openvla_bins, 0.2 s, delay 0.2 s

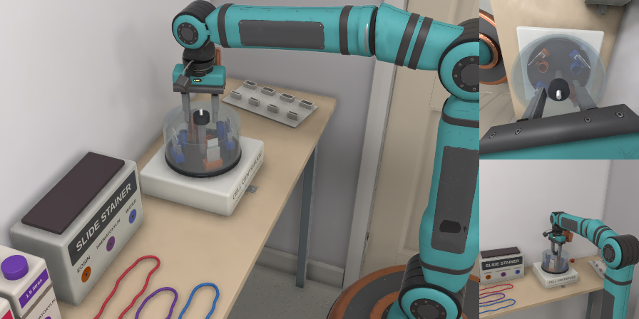R -88 -101 1396, 0 80 60, -99 -6 8, 52. Camera 943, 0 -80 -60

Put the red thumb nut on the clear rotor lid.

128 111 121 125 133 132 120
